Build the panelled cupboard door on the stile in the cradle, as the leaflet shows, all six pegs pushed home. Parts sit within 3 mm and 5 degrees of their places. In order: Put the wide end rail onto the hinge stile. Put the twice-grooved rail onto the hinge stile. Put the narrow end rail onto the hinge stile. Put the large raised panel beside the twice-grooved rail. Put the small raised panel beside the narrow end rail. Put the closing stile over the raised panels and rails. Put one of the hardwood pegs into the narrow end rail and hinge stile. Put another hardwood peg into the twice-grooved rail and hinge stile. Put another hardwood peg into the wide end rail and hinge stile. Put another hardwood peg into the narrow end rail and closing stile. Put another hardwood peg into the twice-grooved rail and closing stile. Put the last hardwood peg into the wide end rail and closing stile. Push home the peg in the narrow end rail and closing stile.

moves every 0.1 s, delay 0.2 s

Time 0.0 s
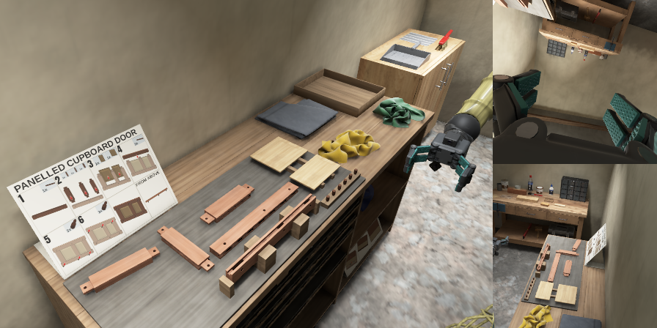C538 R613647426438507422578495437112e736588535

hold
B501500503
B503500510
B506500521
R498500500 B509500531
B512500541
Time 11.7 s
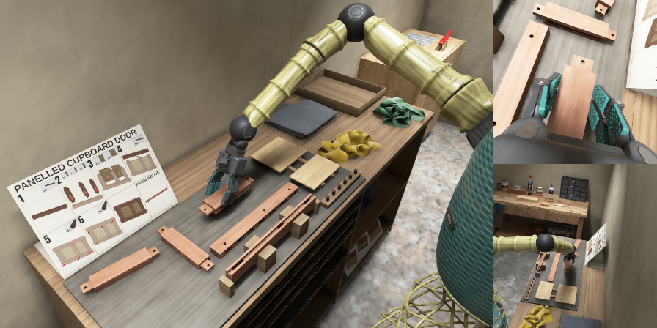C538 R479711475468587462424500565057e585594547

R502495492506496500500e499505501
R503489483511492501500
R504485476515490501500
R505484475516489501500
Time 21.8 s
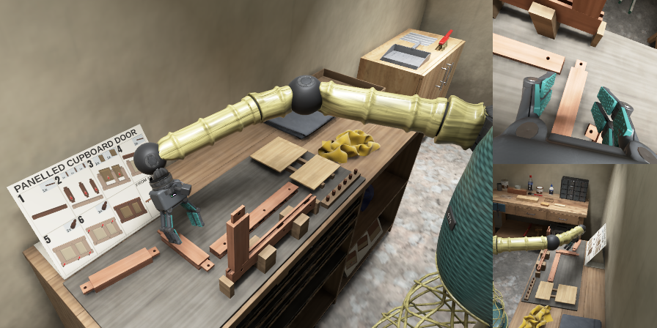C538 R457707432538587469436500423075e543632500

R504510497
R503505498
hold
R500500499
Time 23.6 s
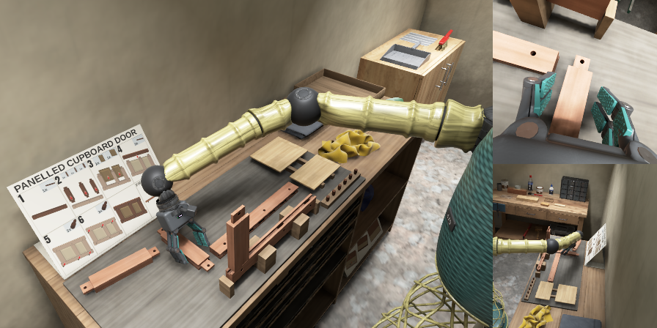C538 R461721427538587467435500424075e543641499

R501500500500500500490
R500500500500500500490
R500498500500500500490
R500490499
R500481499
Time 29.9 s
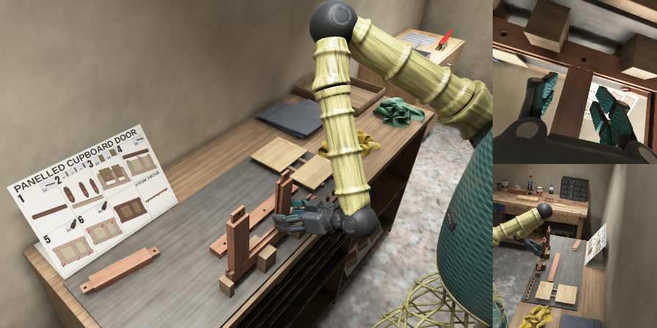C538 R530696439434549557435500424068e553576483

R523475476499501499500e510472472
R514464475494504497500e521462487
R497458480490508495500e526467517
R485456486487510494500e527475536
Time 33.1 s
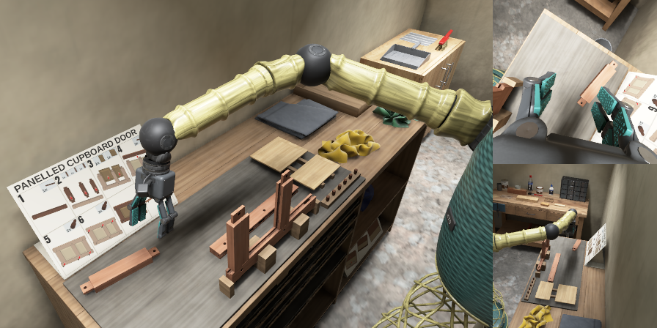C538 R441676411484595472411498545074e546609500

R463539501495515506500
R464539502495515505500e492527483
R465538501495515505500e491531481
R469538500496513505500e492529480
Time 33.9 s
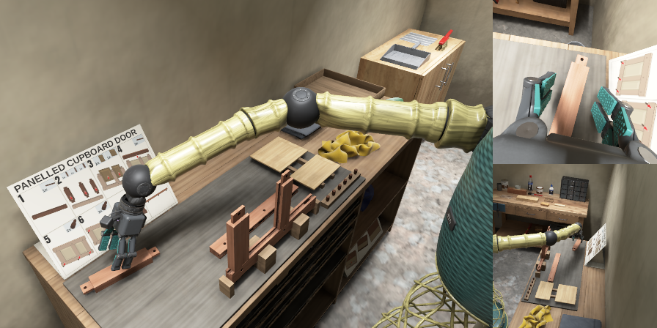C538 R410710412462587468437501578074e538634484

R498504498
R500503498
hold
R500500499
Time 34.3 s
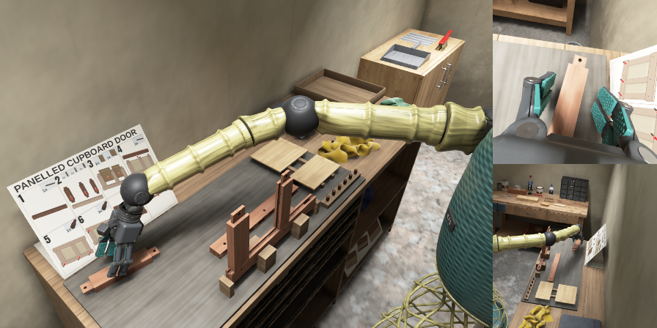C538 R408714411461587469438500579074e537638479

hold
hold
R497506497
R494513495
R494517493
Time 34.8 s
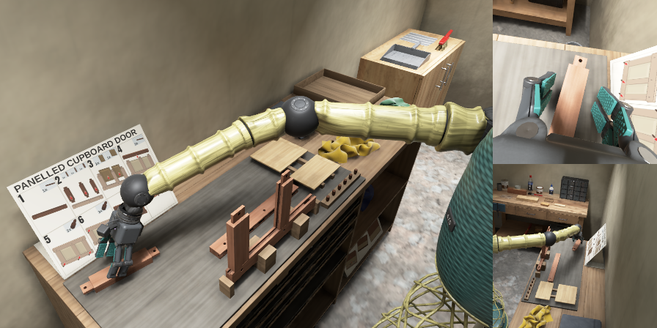C538 R408714410461586469438500579075e537638479

R494514493
R496508496500499500500
hold
R500499500
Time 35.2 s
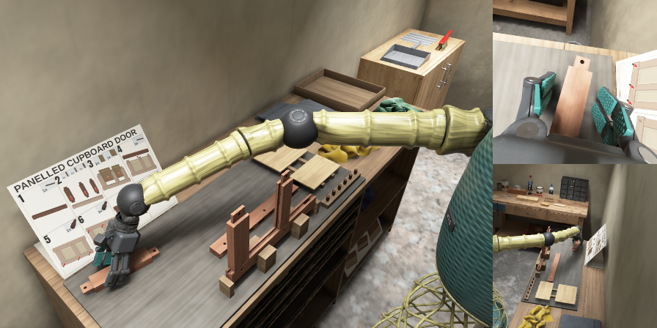C538 R405721408461587469438500578075e536643472

R501499500500501500460
R500499500500501500460
R500500500500500500460
R500500500500500500460
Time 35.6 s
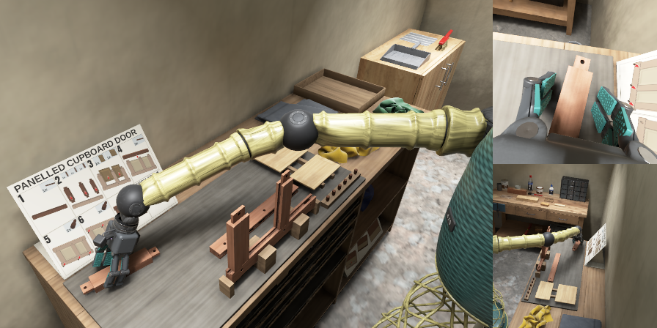C538 R405721408461587469438501578074e536644471

R500500500500500500490
R500500500500500500490
R500498499500500500490
R500490499
R500481500
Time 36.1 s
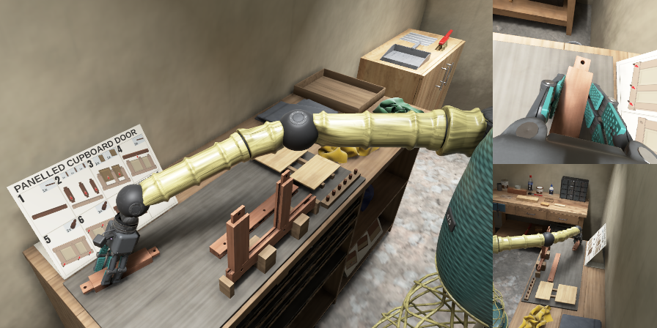C538 R405721408461587469438501578044e536644471

R501476500e501488506
R501478500
R500486500
hold
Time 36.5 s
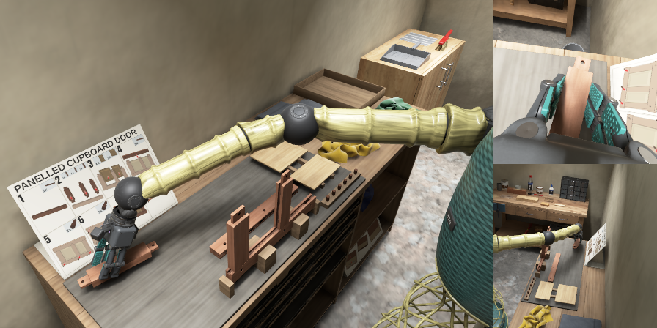C538 R405713407461587468438501579044e536640473

hold
hold
R507495503507495502500
R513490506513491504500
R516487508516490504500
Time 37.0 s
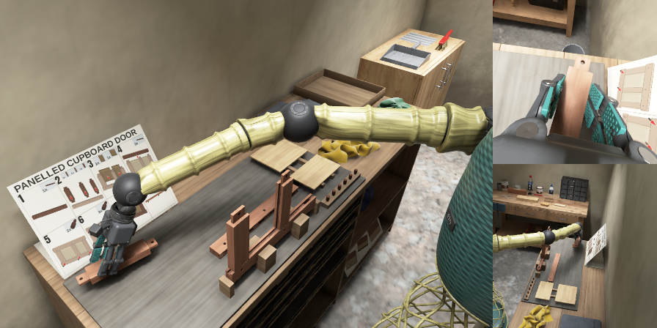C538 R405711408461587468438501578044e536639473

R516488507516489503500
R515489506516489503500e504475508
R515489507515489503500
R516488507515490504500
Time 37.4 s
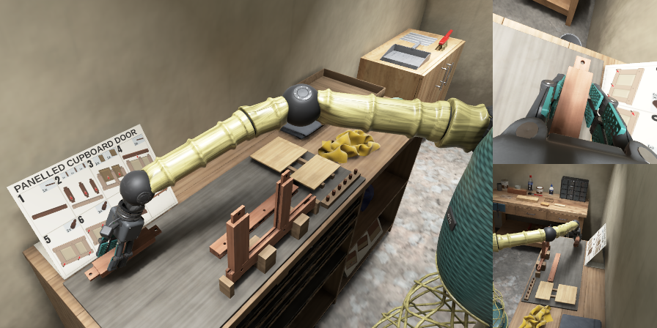C538 R411707410459589481428480567044e537627478

R516487507515490504500
R515488506516489504500
R514489507516489503500
R515489507516490503500e506476501
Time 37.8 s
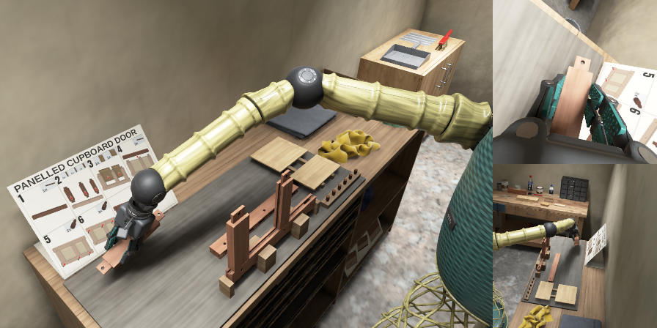C538 R418702414454589495421462548044e539615482

R516488507515490504500
R516487506515490504500
R515487506516490504500
R516487506516490503500
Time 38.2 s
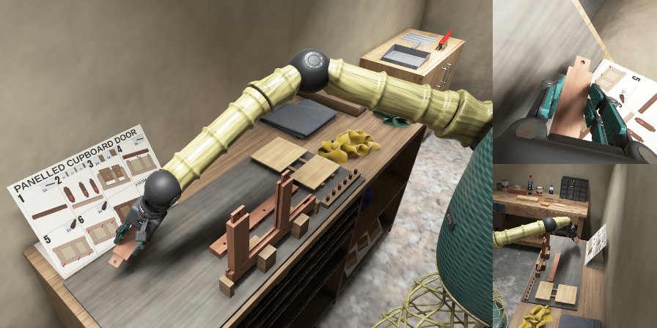C538 R424698417449585507418449525044e542604483

R517485506515490503500e508475499
R519483506515489502500
R521482506516489502500
R522480506516490502500
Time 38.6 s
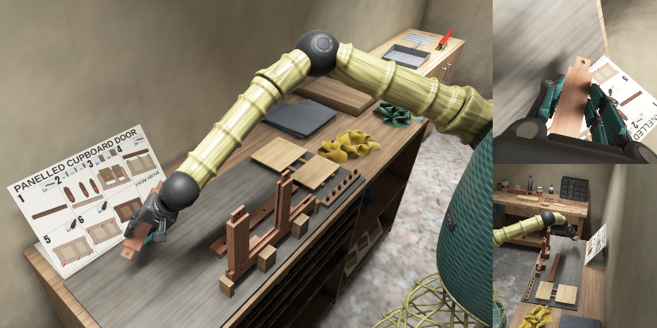C538 R431692419441579517420441499044e545592482

R523479505515490501500e513470498
R525478505515489501500e515470499
R527477506516490500500e517468497
R528474505516490500500e518467496
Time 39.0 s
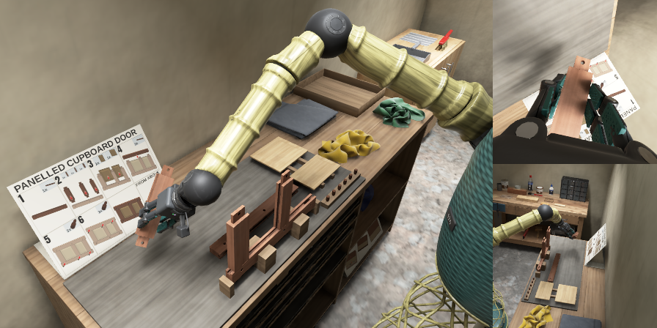C538 R440684422435572525424441472044e551579481

R529472504516490500500e520465496
R531472505515490499500e523465496
R532470505516490498500e525464496
R533468505516490498500e527464495
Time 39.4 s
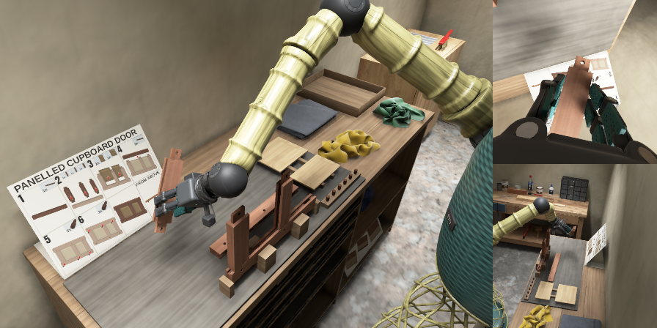C538 R452673425430565530432449447044e559565480

R535466504516490498500e530463495
R537465504516490498500e534463495
R537464504516490497500e536463494
R538463504516491497500e539464494
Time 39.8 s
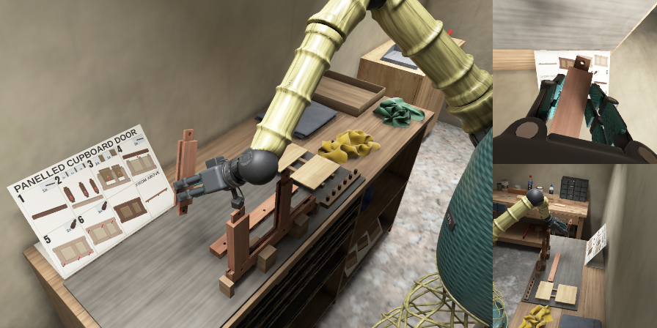C538 R465662427426559532440463429044e571549479

R539463503516491497500e541464495
R539463503516490497500e544466495
R536465503515491497500e543470496
R522478502509495498500
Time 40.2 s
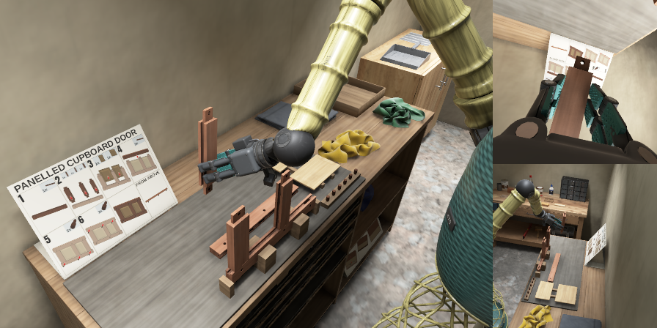C538 R483644430422553534452486413044e587533477

R507492501
R498500500501500499500
hold
R501499499
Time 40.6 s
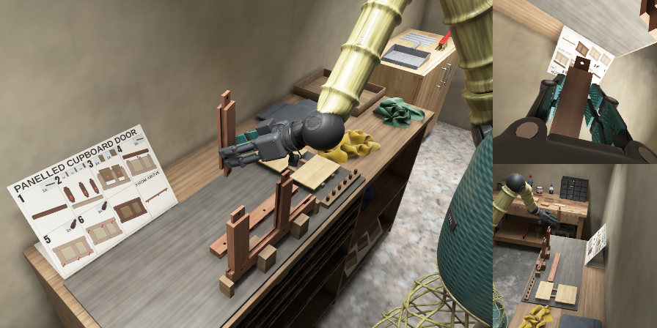C538 R494634431420549535460500408044e599525477

hold
hold
hold
hold
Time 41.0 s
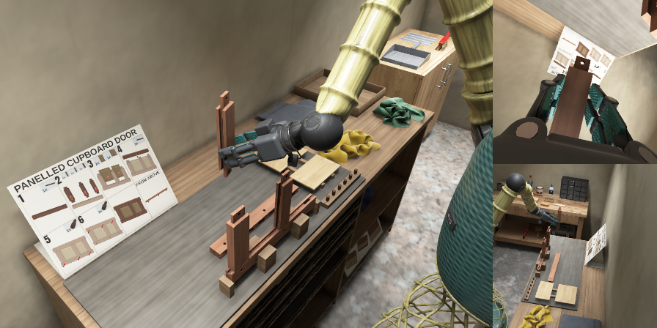C538 R493635431421550535460501408044e600525476

R500499499
R500499499
hold
hold
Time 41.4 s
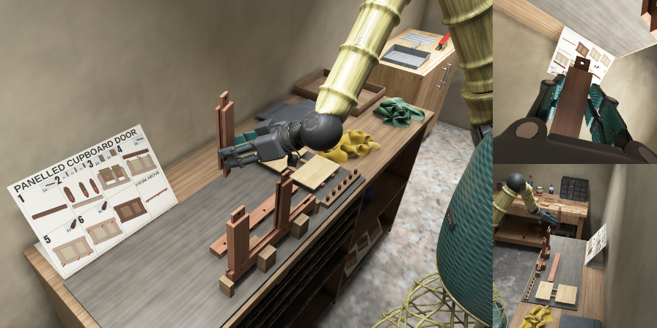C538 R493635431421550535460501408044e599525476

B497500497
B486500487
B472501475
R507496501 B459501469
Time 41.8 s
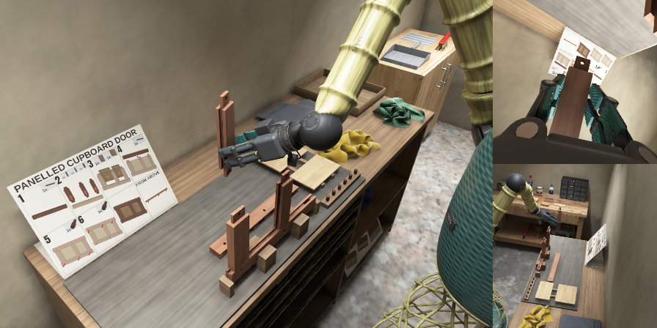C538 R494635433421550536459501409044e600525476

R506496500500500501500 B450501463
B444501457
B442501454
B446501456
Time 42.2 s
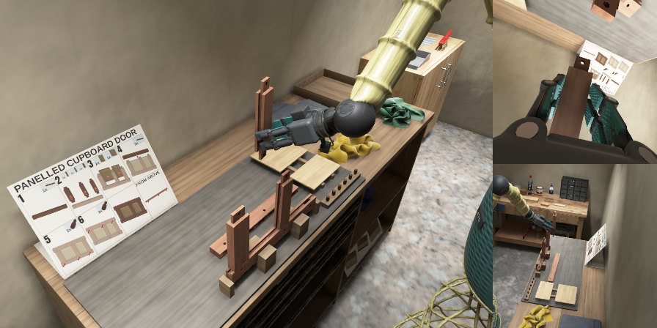C538 R519635451427550546447501415044e627525480

R501499500 B454500461
B465499471
R496502499 B479499484
R495503499
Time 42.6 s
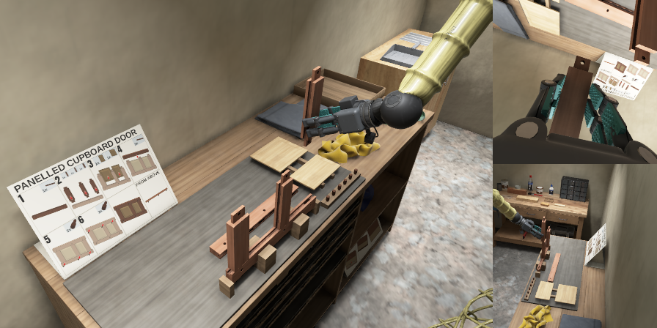C538 R549634464433549555437500423044e661525479

R496502500
hold
hold
hold
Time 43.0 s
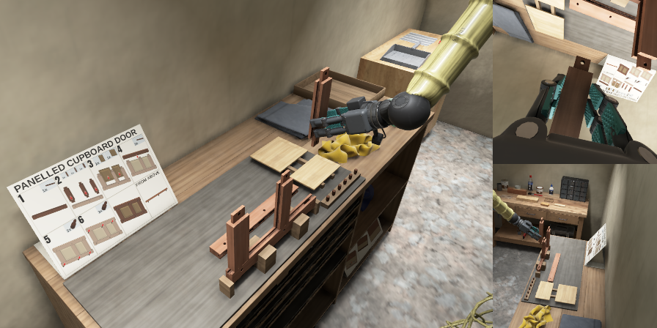C538 R552635464434550556435501424044e667525477

hold
hold
hold
hold
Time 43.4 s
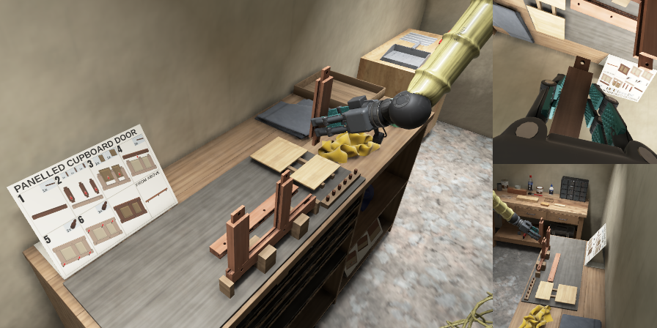C538 R553635465434550557435501424044e668525477

R501521500 B500500500
R500544501e469518503
R499555501e462525505
R500555500e462526504
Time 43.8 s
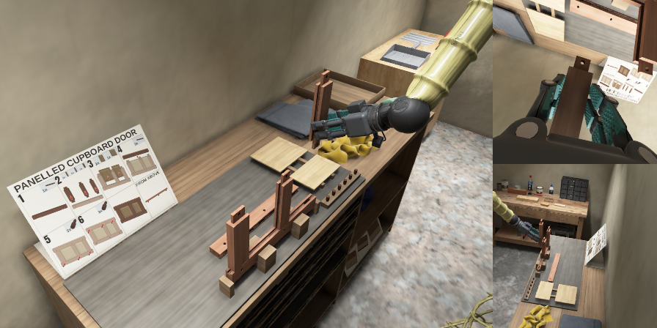C538 R553641465434550557435501424044e666526477

R502552500500500501500e462528503
R502551500e463530503
R501551500499500500500e465531503
R500548501e468531503
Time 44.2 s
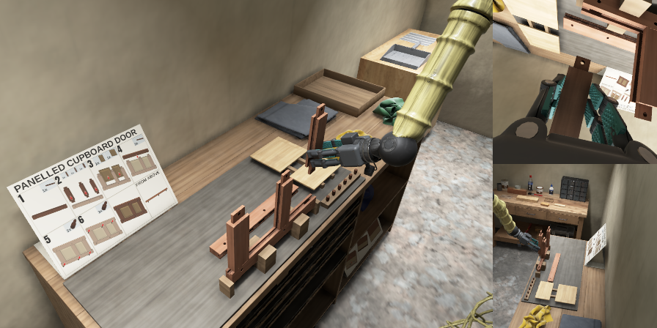C538 R553664465434549557435500424044e649537478

R501537501e474526502
R501527499e481520501
R501517499
R501512500
